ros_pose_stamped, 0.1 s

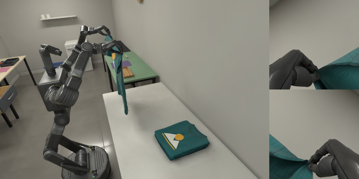R 504 -239 1514, 73 11 -67, 66 10 74, 0, tips 16 37 125, 21 50 126, 8 49 126, -11 42 119, -28 49 109. L 501 248 1539, 73 -15 -67, -65 13 -75, 0, tips 15 -40 125, 22 -51 126, 4 -49 126, -12 -47 122, -28 -49 109. Base. Camera 317 -1280 1817, 21 84 -50, 96 -28 -7
right_pose: {position: {x: 0.5043, y: -0.2391, z: 1.5136}, orientation: {x: 0.597, y: 0.693, z: 0.307, w: 0.265}}
right_gripper: {position: 0.0000}
right_thumb: {thumb_x: 0.0156, thumb_y: 0.0373, thumb_z: 0.1254}
right_index: {index_x: 0.0214, index_y: 0.0498, index_z: 0.1255}
right_middle: {middle_x: 0.0079, middle_y: 0.0486, middle_z: 0.1256}
right_ring: {ring_x: -0.0113, ring_y: 0.0424, ring_z: 0.1191}
right_little: {little_x: -0.0280, little_y: 0.0487, little_z: 0.1091}
left_pose: {position: {x: 0.5008, y: 0.2477, z: 1.5394}, orientation: {x: -0.577, y: 0.707, z: -0.318, w: 0.256}}
left_gripper: {position: 0.0000}
left_thumb: {thumb_x: 0.0150, thumb_y: -0.0405, thumb_z: 0.1249}
left_index: {index_x: 0.0216, index_y: -0.0509, index_z: 0.1259}
left_middle: {middle_x: 0.0039, middle_y: -0.0492, middle_z: 0.1259}
left_ring: {ring_x: -0.0124, ring_y: -0.0465, ring_z: 0.1219}
left_little: {little_x: -0.0276, little_y: -0.0492, little_z: 0.1092}
base: {forward: 0.0000, left: 0.0000, turn_left: 0.000}

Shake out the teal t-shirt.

right_pose: {position: {x: 0.5202, y: -0.2388, z: 1.5506}, orientation: {x: 0.597, y: 0.694, z: 0.306, w: 0.263}}
right_gripper: {position: 0.0001}
right_thumb: {thumb_x: 0.0201, thumb_y: 0.0790, thumb_z: 0.1023}
right_index: {index_x: 0.0184, index_y: 0.0265, index_z: 0.1137}
right_middle: {middle_x: 0.0047, middle_y: 0.0373, middle_z: 0.1193}
right_ring: {ring_x: -0.0113, ring_y: 0.0423, ring_z: 0.1191}
right_little: {little_x: -0.0279, little_y: 0.0491, little_z: 0.1090}
left_pose: {position: {x: 0.5159, y: 0.2475, z: 1.5762}, orientation: {x: -0.577, y: 0.709, z: -0.317, w: 0.255}}
left_thumb: {thumb_x: 0.0201, thumb_y: -0.0805, thumb_z: 0.1023}
left_index: {index_x: 0.0184, index_y: -0.0268, index_z: 0.1138}
left_middle: {middle_x: 0.0051, middle_y: -0.0370, middle_z: 0.1193}
left_little: {little_x: -0.0275, little_y: -0.0497, little_z: 0.1092}
base: {forward: 0.0000, left: -0.0001, turn_left: 0.000}
